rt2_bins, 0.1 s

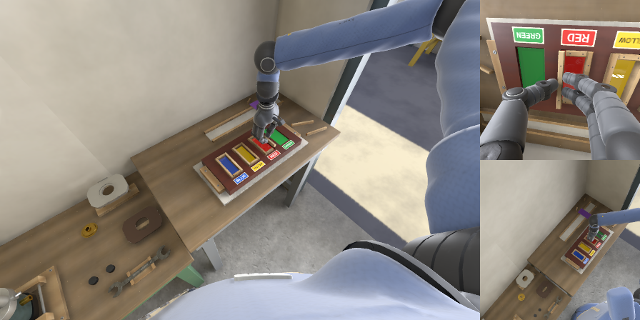R 713 -272 83, 7 -10 -99, -43 89 -11, 5, tips 0 -14 176, 15 13 177, -15 14 178. Base. Head -13 53. Camera 130 -23 745, 58 -13 -80, -23 -97 0

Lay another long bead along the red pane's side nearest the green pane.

0 127 128 126 130 124 127 255 128 128 128 128 128 128 128 128 128 128 128 128 128 128
